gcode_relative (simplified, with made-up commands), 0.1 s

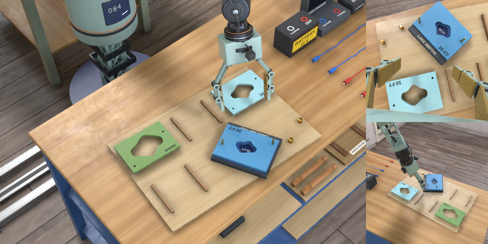R 864 25 101, 29 -12 -95, -41 -91 0, 146. Camera 1712 -822 1500, -51 36 -78, 62 78 -5

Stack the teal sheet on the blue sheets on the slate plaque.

G91 G1 X-8.6 Y6.5 Z-0.7 A0.0 B0.0 C-5.6 S145.8
